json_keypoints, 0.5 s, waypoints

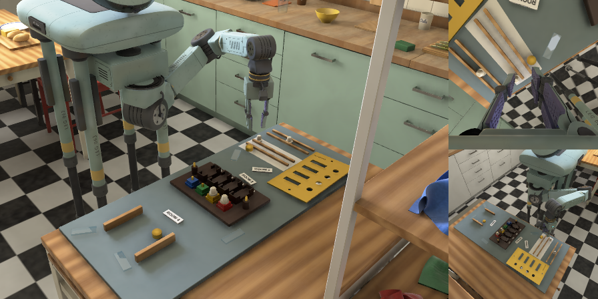R 483 246 102, 0 -1 -100, -59 -81 1, 32. Base. Camera 1330 -679 770, -62 58 -53, 67 74 1
{"arm": {"points": [483.2, 246.8, 221.7, 498.4, 266.9, 101.6, 467.9, 225.0, 101.8]}, "base": [0.0, 0.0, 0.000]}

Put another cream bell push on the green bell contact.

{"arm": {"points": [467.2, 282.9, 191.2, 479.2, 305.6, 71.1, 453.6, 260.5, 71.2]}, "base": [-0.1, 0.2, 0.000]}
